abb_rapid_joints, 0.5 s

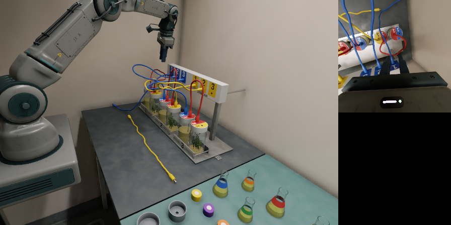R joints -19 43 3 53 10 78 28, 662 279 326, 3 24 -97, 14 96 24, 21. Torso joints 596. Base. Camera 166 -609 495, 48 76 -43, 86 -51 6
MoveAbsJ [-19.2,42.6,3.5,53.2,10.0,77.8,28.1], vmax, fine, tool0;
g_MoveTo 21.2;
Set_torso [595.9];
Set_base [0.0,0.0,0.0];

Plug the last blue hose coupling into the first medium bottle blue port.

MoveAbsJ [-20.6,28.4,6.0,77.4,21.8,70.8,44.5], vmax, fine, tool0;
Set_base [-0.2,0.0,0.0];
